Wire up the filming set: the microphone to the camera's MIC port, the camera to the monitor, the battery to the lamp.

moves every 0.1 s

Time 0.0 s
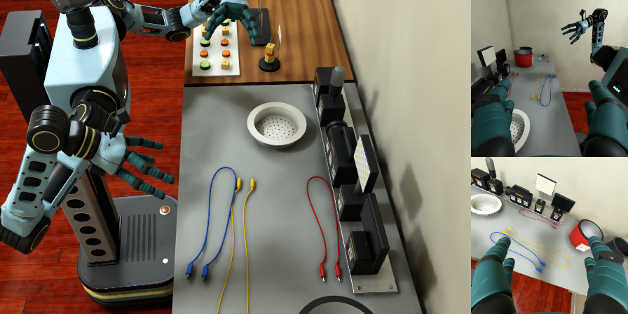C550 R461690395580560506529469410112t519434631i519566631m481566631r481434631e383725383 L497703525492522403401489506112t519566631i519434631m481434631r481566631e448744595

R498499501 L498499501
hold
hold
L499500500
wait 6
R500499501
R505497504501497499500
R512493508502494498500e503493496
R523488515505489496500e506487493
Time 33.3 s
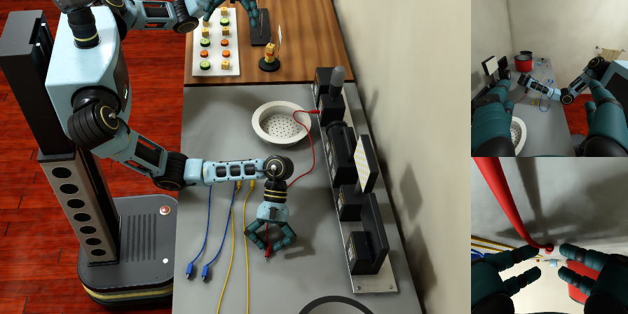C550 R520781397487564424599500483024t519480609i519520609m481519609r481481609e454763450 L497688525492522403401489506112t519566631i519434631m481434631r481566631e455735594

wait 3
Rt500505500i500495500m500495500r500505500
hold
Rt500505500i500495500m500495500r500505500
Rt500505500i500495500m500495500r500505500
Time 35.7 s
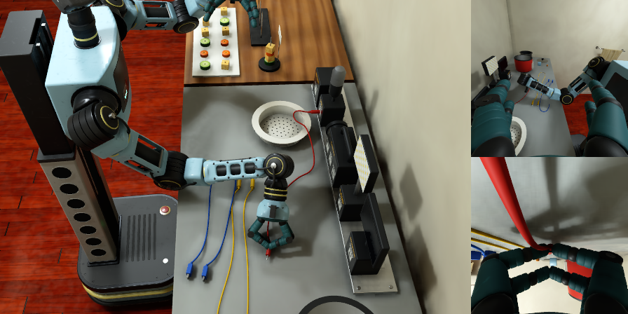C550 R521778397487564424599500483002t519492609i519510609m481505610r481495610e455762450 L497688525492522403401489506112t519566631i519434631m481434631r481566631e455735594

R503473511500489500500
R505473516500483500500
R508474520499479500500
R509476525499476500500
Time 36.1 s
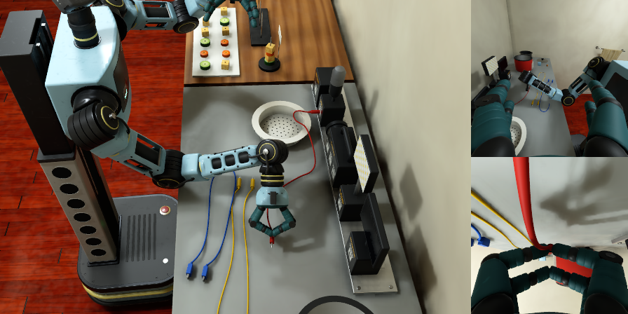C550 R523769402501564423600500501002t519492609i519510609m481505610r481495610e453763452 L497688525492522403401489506112t519566631i519434631m481434631r481566631e455735594

R510479528499475500500
R511482530500475500500
R512484531500475500500
R513487532500475500500
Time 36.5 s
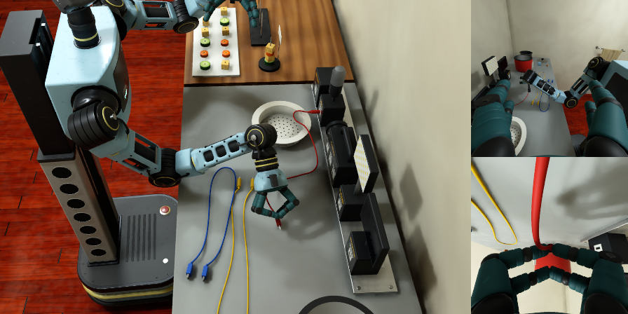C550 R527764412522564427596500528002t519492609i519510609m481505610r481495610e449765455 L497688525492522403401489506112t519566631i519434631m481434631r481566631e455735594

R513489533500474500500
R513490533499474500500
R513491534499474500500e492505498
R513492534500475500500e494505491
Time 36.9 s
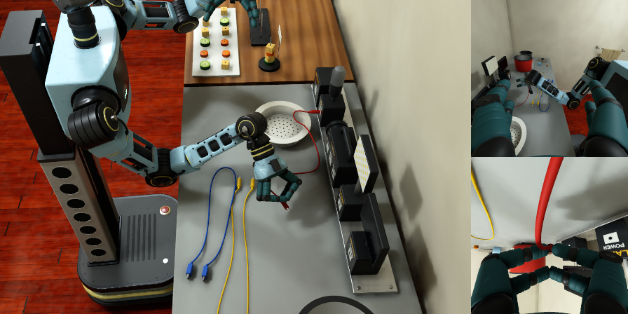C550 R532761423541564435584500554002t519492609i519510609m481505610r481495610e446767456 L497688525492522403401489506112t519566631i519434631m481434631r481566631e455735594

R513493535500475500500i500488491m500488490r500512490e496505490
R513494535500475500500t500509493i500486489m500486487r500514487
R513496535500474500500t500510492i500484487m500484485r500516485
R514496535500474500500t500511490i500482484m500482482r500518482
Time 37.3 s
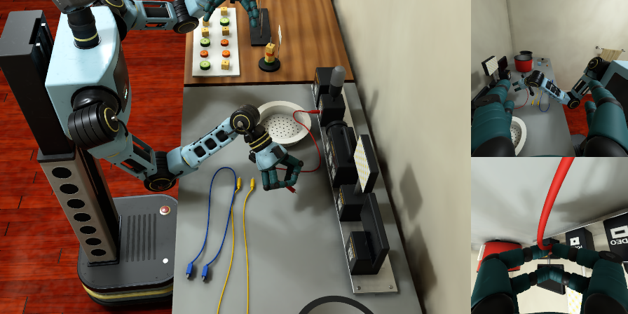C550 R537759434557564449566500575002t519492608i519510609m481505609r481495609e445768454 L497688525492522403401489506112t519566631i519434631m481434631r481566631e455735594

R514496535500474500500t500512489i500480482m500481481r500519481
R514497536500474500500t500514487i500479479m500480478r500520478
R514497535500474500500
R515498535501474500500
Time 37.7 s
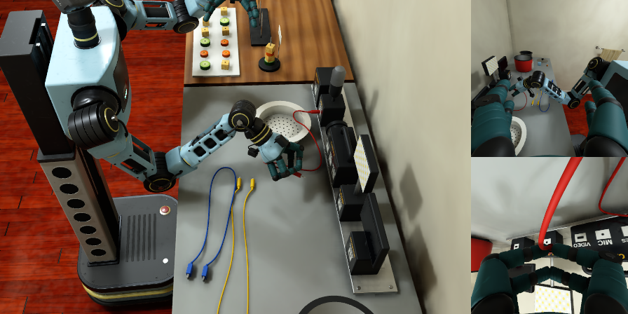C550 R542758446569564467543501590002t519492608i519510609m481504609r481495609e444768454 L497688525492522403401489506112t519566631i519434631m481434631r481566631e455735594

R516499535501474499500
R516500535501474499500
R517500534500475499500
R518501531500476500500
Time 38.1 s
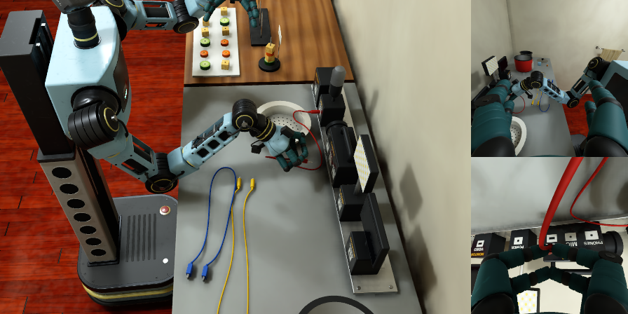C550 R548758458576564487517500599002t519492608i519510609m481504609r481495609e445768452 L497688525492522403401489505112t519566631i519434631m481434631r481566631e455735594

R519501527500477500500
R518502520500482500500
R515501513501488500500
R511501507
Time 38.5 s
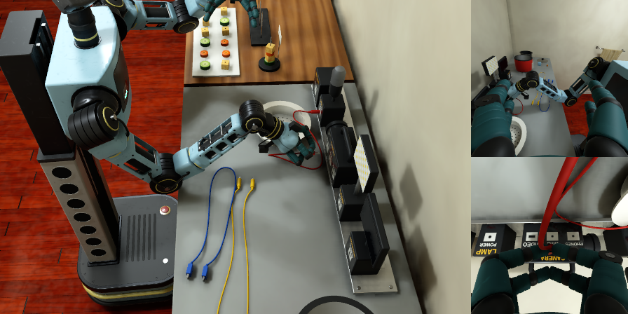C550 R554759465576564501498500600002t519492608i519510609m481504609r481495609e449766451 L497688525492522403401489505112t519566631i519434631m481434631r481566631e455735594

Rt500513488i500480481m500481480r500519480
Rt500510491i500483485m500484485r500516485
Rt500508494i500487490m500488489r500512489
Rt500507495i500489492m500489491r500511491
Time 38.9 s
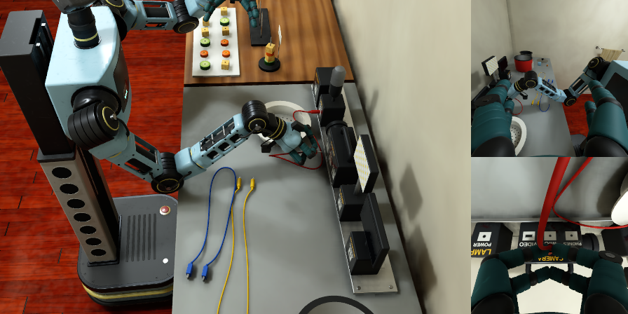C550 R555759465576564503497500600002t519492609i519510609m481505609r481495609e450766451 L497688525492522403401489506112t519566631i519434631m481434631r481566631e455735594

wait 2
R501505499
R502511500
R506520500500499500500
R509526500e496502500
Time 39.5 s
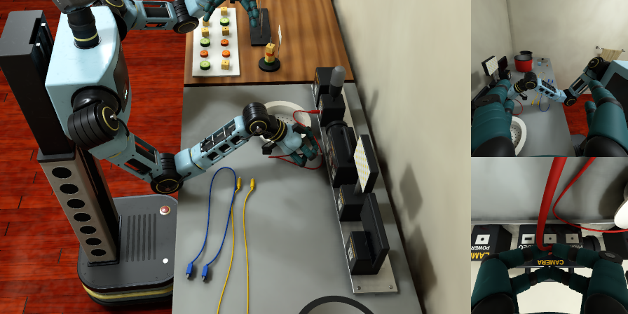C550 R556762465576564503497500600002t519492609i519510609m481505609r481495609e450766450 L497688525492522403401489506112t519566631i519434631m481434631r481566631e455735594

R512525500
R513519500i500488491m500488490r500512490
R512510500t500509493i500486489m500486488r500514488
R511504499t500510491i500484486m500484485r500516485
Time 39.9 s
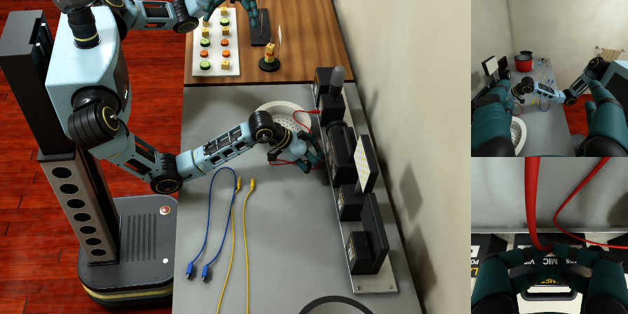C550 R560769466576565503496500600002t519492609i519510609m481505609r481495609e450766450 L497688525492522403401489505112t519566631i519434631m481434631r481566631e455735594

R510501499t500508494i500487490m500487489r500513489
R509500499t500507495i500489492m500489491r500511491
R506499500
Ri500488491m500488490r500512490
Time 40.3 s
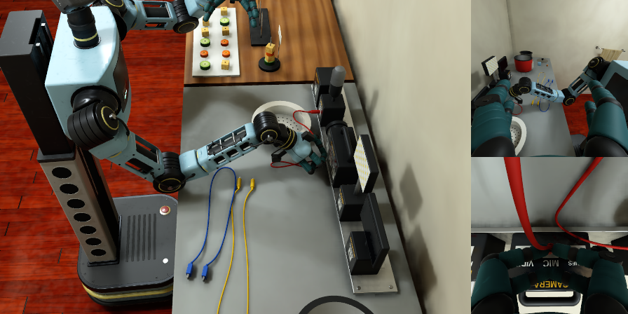C550 R563770465576565503496500600002t519492608i519510609m481505609r481495609e452764450 L497688525492522403401489506112t519566631i519434631m481434631r481566631e455735594

Rt500509493i500486488m500486487r500514487
Rt500510492i500484486m500484485r500516485
Rt500511491i500482484m500483483r500518483
Rt500512489i500480481m500481480r500519480
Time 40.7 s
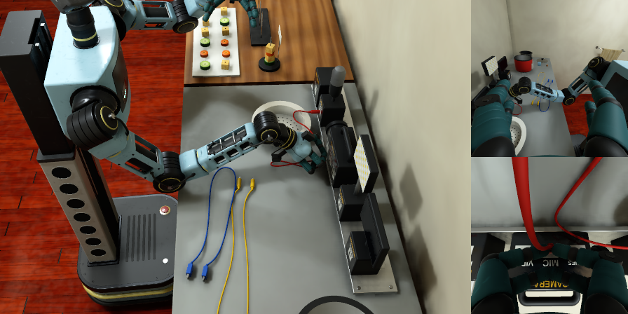C550 R563770466576565503496500600002t519492608i519510609m481505609r481495609e452764450 L497688525492522403401489506112t519566631i519434631m481434631r481566631e455735594

R503500499t500513488i500479479m500480478r500520478
R504500499
R505500499
hold
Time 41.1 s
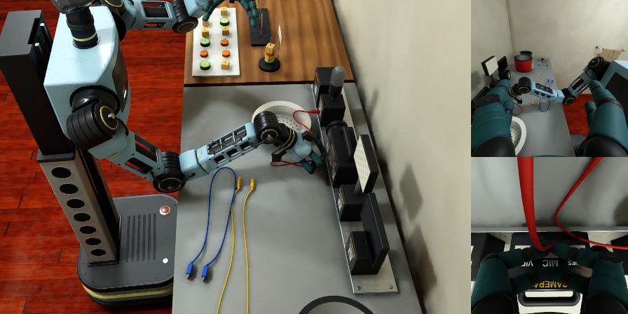C550 R563770466576565503496500600002t519492608i519510609m481505609r481495609e453764450 L496688525492522403401489506112t519566631i519434631m481434631r481566631e455735594

hold
hold
R496497499
R487493499
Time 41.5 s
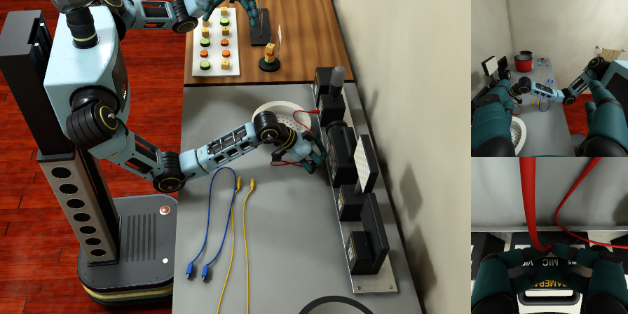C550 R563769466576565503496500600002t519492608i519510609m481505609r481495609e453764450 L497688526492522403401489506112t519566631i519434631m481434631r481566631e455735594

R479484499
R474474499t500513489i500480481m500481480r500519480
R477472499i500480480
R484477499t500513488i500479479m500480479r500520479
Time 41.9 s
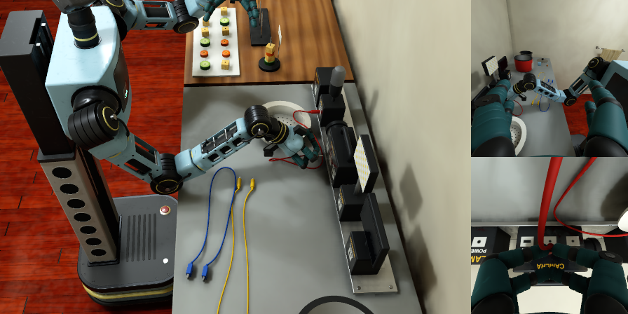C550 R556762465577564503496500600002t519492608i519510609m481505609r481495609e450766450 L497688525492522403401489506112t519566631i519434631m481434631r481566631e455735594

R492486499
R497492500t500513489i500480481m500481480r500519480
Rt500510492i500483485m500484485r500516485
Rt500508495i500487490m500488490r500512490
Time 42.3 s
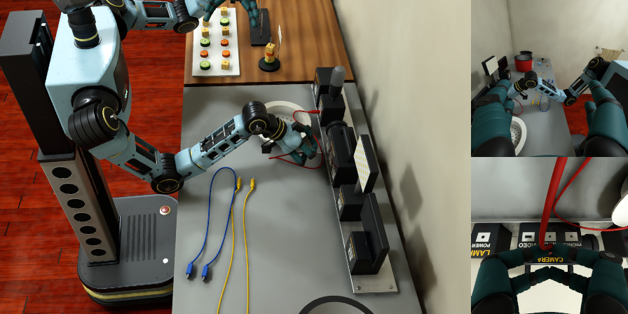C550 R555760465576565503496500600002t519492608i519510609m481505609r481495609e450766450 L497688525492522403401489506112t519566631i519434631m481434631r481566631e455735594

Rt500506496i500489492m500489492r500511492
Rm500489491r500511491
hold
hold
R500505499
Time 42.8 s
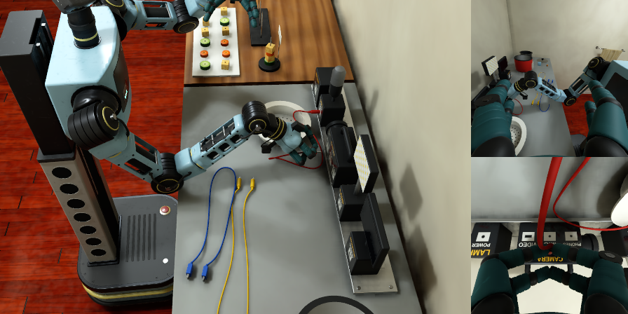C550 R555760465576564503496500600002t519492608i519510609m481505609r481495610e450766450 L497688525492522403401489506112t519566631i519434631m481434631r481566631e455735594

R502511499
R505519499
R508524499e497502501
R511522499
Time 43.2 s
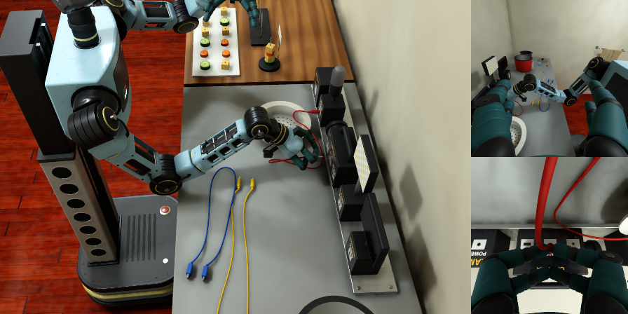C550 R557766465576565503496500600002t519492608i519510609m481505609r481495610e449766450 L497688525492522403401489505112t519566631i519434631m481434631r481566631e455735594

R513516499
R513509499
R511504500
R510501500
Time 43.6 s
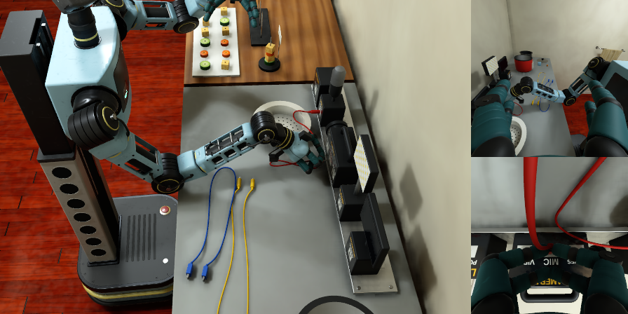C550 R561769465576565503496500600002t519492608i519510609m481505609r481495610e451765450 L497688525492522403401489505112t519566631i519434631m481434631r481566631e455735594

R509500500
hold
hold
R502499499t500507495i500488491m500488490r500512490
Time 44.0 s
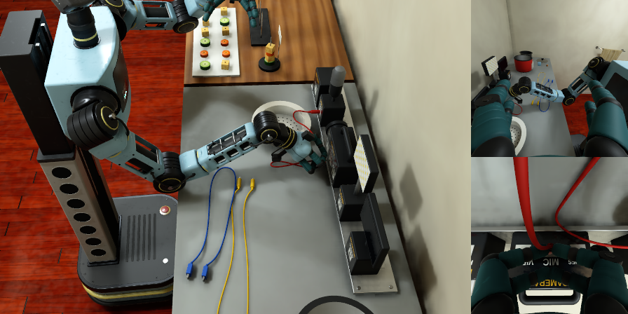C550 R563769465576565503496500600002t519492608i519510609m481505609r481495610e452764450 L497688525492522403401489506112t519566631i519434631m481434631r481566631e455735594

Rt500509493i500486488m500486487r500514487
Rt500510492i500484486m500484485r500516485
Rt500511491i500482484m500482483r500518483
Rt500513488i500480480m500480479r500520479
R503499499i500479479m500480478r500520478
R504499499
R505499499
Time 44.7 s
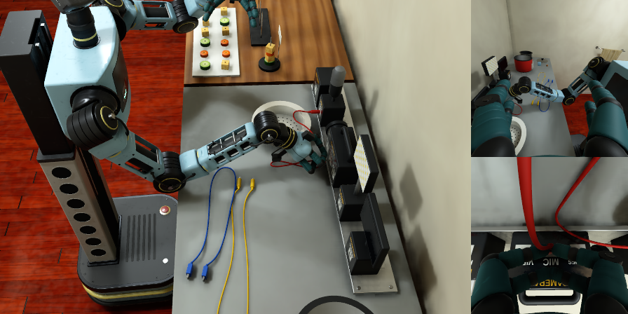C550 R563769465576565503496500600002t519492608i519510609m481505609r481495609e453764450 L497688525492522403401489506112t519566631i519434631m481434631r481566631e455735594

hold
hold
hold
R495498499
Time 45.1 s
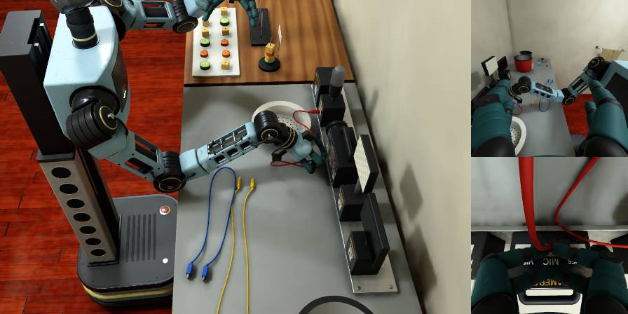C550 R563769465576565503496500600002t519492608i519510609m481505609r481495609e453764450 L496688526492522403401489506112t519566631i519434631m481434631r481566631e455735594

R486494499
R478484499
R473474499t500512490i500482483m500483482r500518482
R477472499t500511491i500482484m500483483r500517483
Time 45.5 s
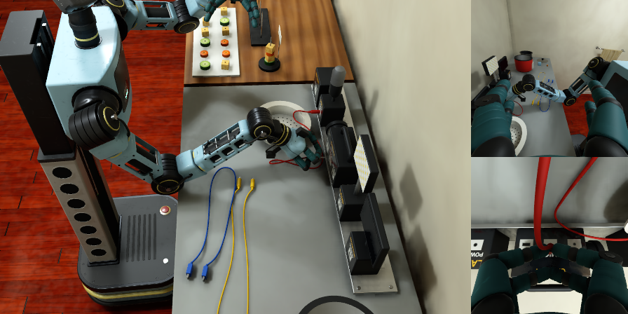C550 R557764465577564503496500600002t519492608i519510609m481505609r481495609e450766450 L497688525492522403401489506112t519566631i519434631m481434631r481566631e455735594

R485477499t500512490i500481482m500481481r500519481
R492485499t500514488i500479479m500480478r500520478
Rt500513489i500480481m500481480r500519480
R498496500t500510492i500483486m500484485r500516485
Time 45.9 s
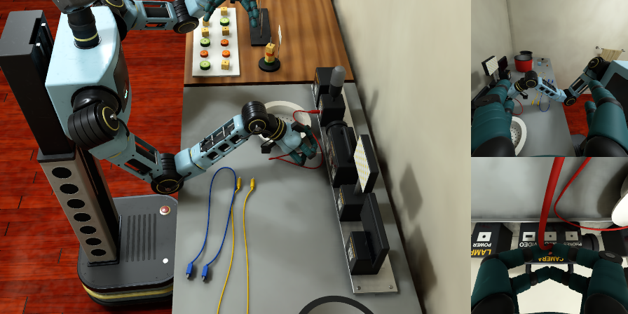C550 R555759465576564503496500600002t519492608i519510609m481505609r481495609e450766450 L497688525492522403401489506112t519566631i519434631m481434631r481566631e455735594

Rt500508494i500487490m500488489r500512489
Rt500506495i500489491m500489491r500511491
Ri500489492
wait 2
R500505499
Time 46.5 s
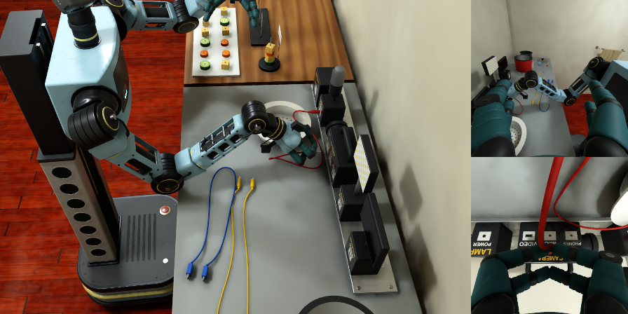C550 R555759465576564503496500600002t519492608i519510609m481505609r481495609e450766450 L497688525492522403401489506112t519566631i519434631m481434631r481566631e455735594

R502512499e496501502
R506521500e495502502
R509527500
R512525500
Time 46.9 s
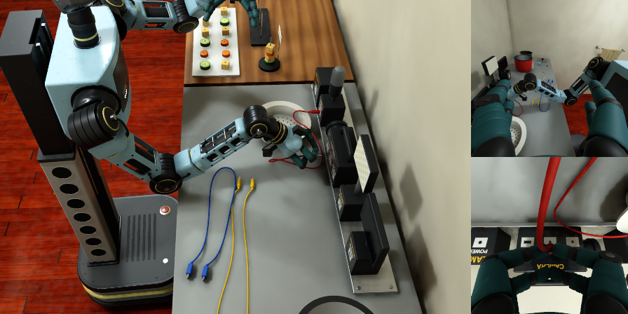C550 R556765465576565503496500600002t519492608i519510609m481505609r481495609e449766451 L497688525492522403401489506112t519566631i519434631m481434631r481566631e455735594

R513520500t500507495i500488491m500488490r500512490
R513511499t500509493i500486488m500486487r500514487
R511505499t500510492i500484486m500484485r500516485
R510501499i500484487m500485486r500515486
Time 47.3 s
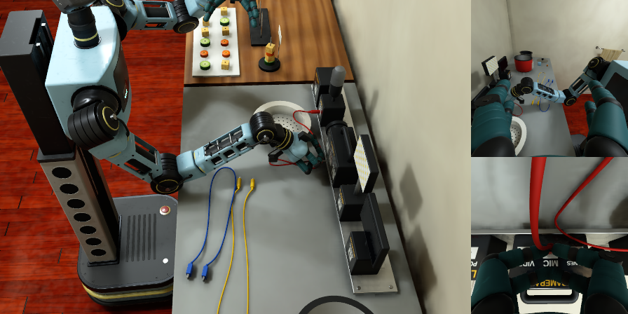C550 R561770465576565503496500600002t519492608i519510609m481505609r481495609e450765450 L497688525492522403401489505112t519566631i519434631m481434631r481566631e455735594

R509500500t500507495i500488491m500488490r500512490
Ri500489492m500489491r500511491
hold
Ri500488491m500488490r500512490
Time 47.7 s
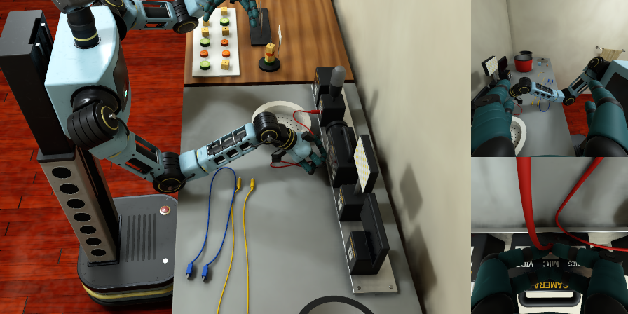C550 R563770465576565503496500600002t519492608i519510609m481505609r481495609e452764450 L497688525492522403401489506112t519566631i519434631m481434631r481566631e455735594

Rt500509493i500486488m500486487r500514487
Rt500510492i500484486m500484485r500516485
Rt500511491i500482484m500483483r500518483
R502500500500500499500t500513488i500480480m500480479r500520479
R504499500500500496500i500479479m500480478r500520478
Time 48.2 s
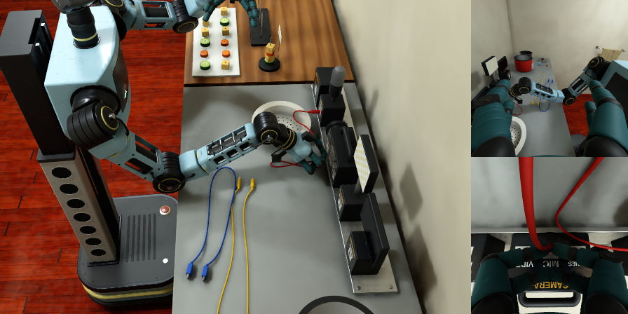C550 R563770465576565503496500600002t519492608i519510609m481505609r481495609e452764450 L497688525492522403401489506112t519566631i519434631m481434631r481566631e455735594

R507499500500500493500
R510499499
R513500499
R516500498
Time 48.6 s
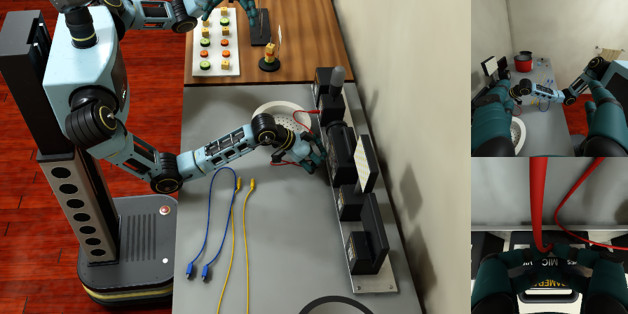C550 R563769466579561503496500600002t519493606i519511609m481505609r481495609e451765450 L496688526492522403401490506112t519566631i519434631m481434631r481566631e455735594

R518501498
hold
hold
hold
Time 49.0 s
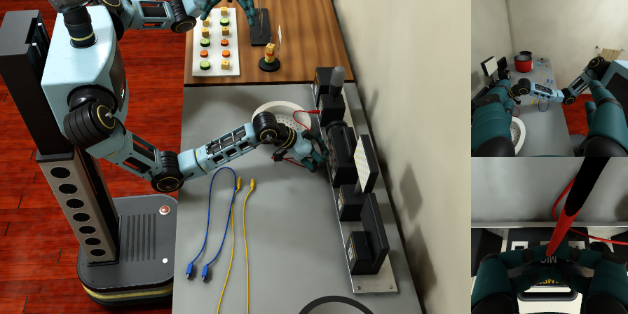C550 R564768467580560503496500600002t519494605i519512607m481505609r481495609e453764450 L495688526492522403401490505112t519566631i519434631m481434631r481566631e455735594

R514505496t500512493i500478482
hold
hold
R515507496
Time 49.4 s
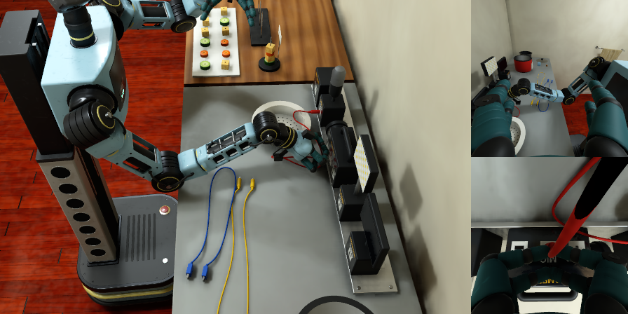C550 R564768467579561503496500600002t519494604i519512607m481505609r481495609e453764450 L495688526492522403401490506112t519566631i519434631m481434631r481566631e455734594

R516508496
hold
R517507496
hold
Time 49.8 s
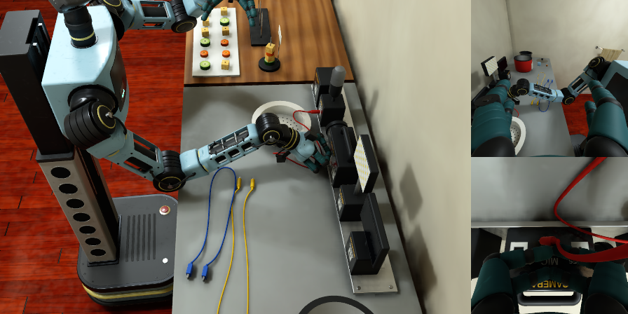C550 R567770466580560503496500600000t519498603i519507606m481504607r481496607e454763450 L496688525492522403401489505112t519566631i519434631m481434631r481566631e455734594

R510505498500500499500
Rt500507496i500483484m500480483r500519483
Ri500483483m500480483
Rt500507495
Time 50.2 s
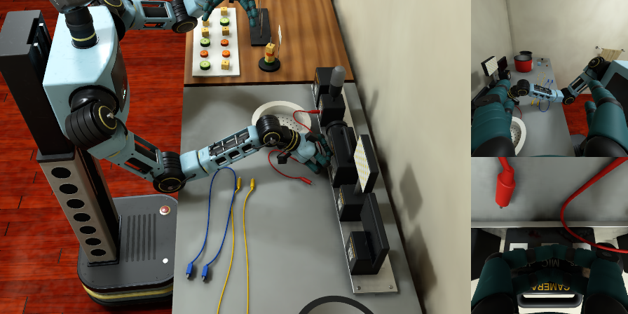C550 R567770466581558503496500600000t519498604i519507607m481505606r481496606e453764450 L496688525492522403401489506112t519566631i519434631m481434631r481566631e455735594

Rr500519483
R501501499500500500500
Rm500481483r500518483
Rt500506494i500484482
Ri500485482m500482482r500517482
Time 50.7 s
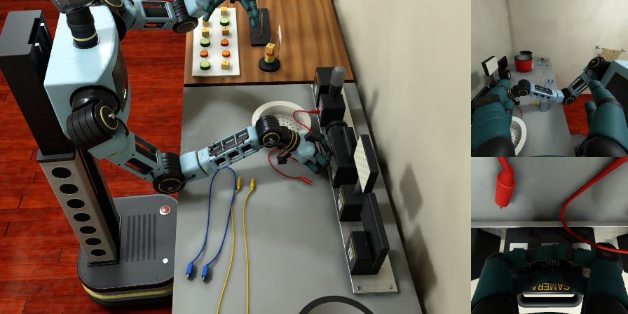C550 R567770466582558503496500600000t519498604i519507607m481505606r481496606e452764449 L497688525492522403401489506112t519566631i519434631m481434631r481566631e455735594

Rt500505494m500483482r500516482
Rt500504495i500487483
R495498499t500501498i500491488m500488487r500511487
R486495498500501501500t500491502i500503497m500502497r500497497
R480493496501505503500t500481505i500515503m500517502r500483502
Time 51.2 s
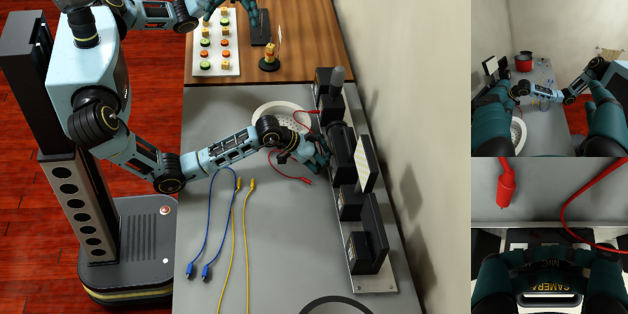C550 R566770466581558503496500600000t519494604i519507605m481505605r481494605e452765449 L497688526492522403401489505112t519566631i519434631m481434631r481566631e455735594

R478492495502512505500t500481505i500518505m500520504r500480504
R480492494502517507500t500489503i500514505m500516504r500485504
R483494493502520508500t500497501i500506502m500507502r500493502
R484495493502522509500t500501500i500501500m500501500r500499500
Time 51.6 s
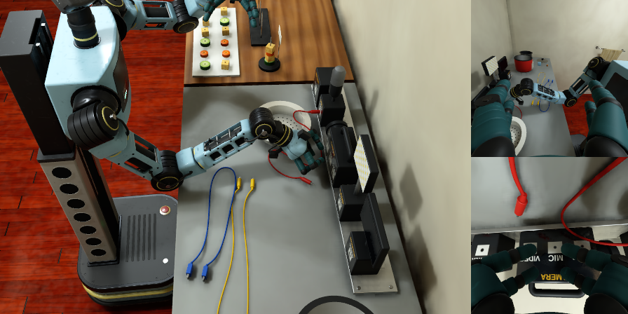C550 R560768464577563493511499599030t519477609i519522610m481523609r481477609e450765453 L497688525492522403401489505112t519566631i519434631m481434631r481566631e455735594

R484496492502522509500m500499500r500501500
R484496492503523509500t500502500m500498500e511490509
R483496492503522509500i500499499r500502500e513490506
R484497491502522509500
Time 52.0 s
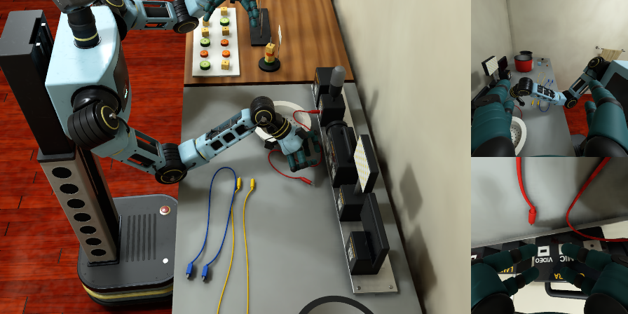C550 R555767461567571477534498594027t519479609i519522609m481522609r481478609e452763457 L497688526492522403401489506112t519566631i519434631m481434631r481566631e455735594

R484499491502521509500i500498500m500499500
R486501492502517507500m500499500r500501500
R489503494501512505500t500501500
R492503496501507503500m500499500
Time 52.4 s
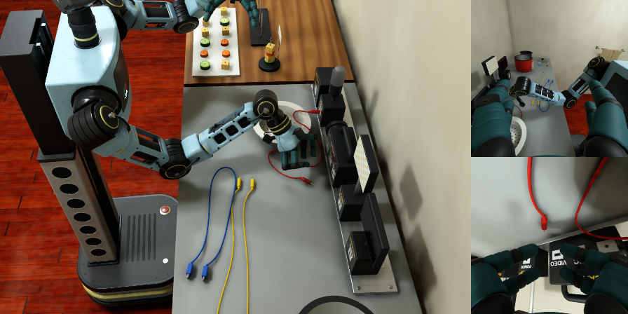C550 R551767458555576466552500585025t519479609i519520609m481521609r481479609e455760459 L497688526492522403401489506112t519566631i519434631m481434631r481566631e455735594

Rm500499500r500501500
R497501498500502501500
hold
hold
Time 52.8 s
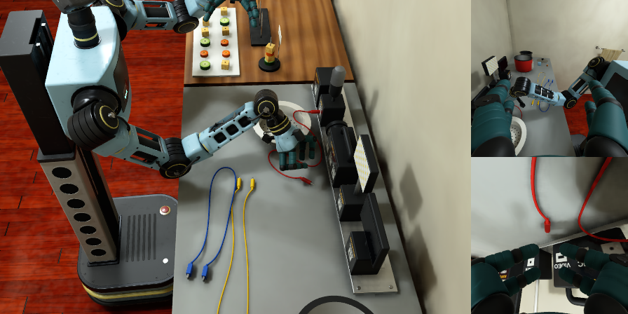C550 R550768458553577465555501584024t519480609i519520609m481520609r481480609e455760460 L497688525492522403401489506112t519566631i519434631m481434631r481566631e455735594

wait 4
R499499498
hold
hold
hold
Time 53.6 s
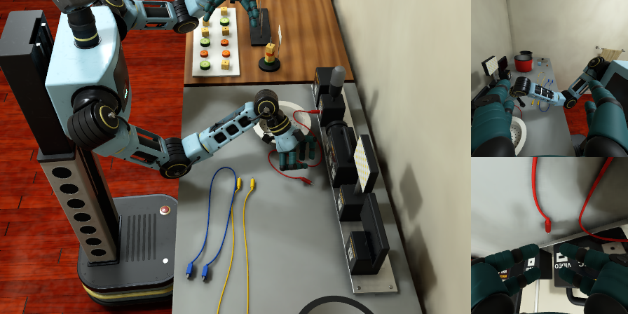C550 R550768458553577465555501584024t519480609i519520609m481520609r481480609e455760460 L497688525492522403401489506112t519566631i519434631m481434631r481566631e455735594

hold
R502508497498500497500
R504517494496501493500
R506527492494501489500
R505533492493501487500
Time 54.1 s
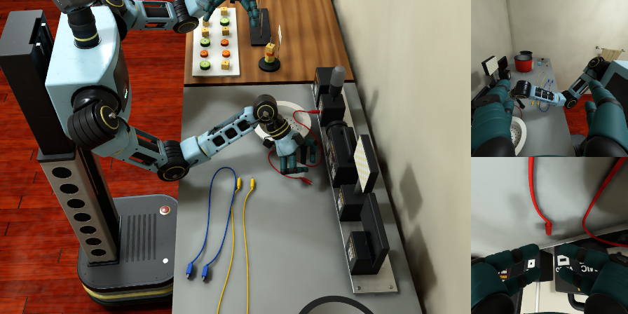C550 R551772456557573462556501583024t519480609i519520609m481520609r481480609e453762458 L497688526492522403401489506112t519566631i519434631m481434631r481566631e455735594

R504530494494501489500
R501524497496500493500
R500514499498500496500
R499508499
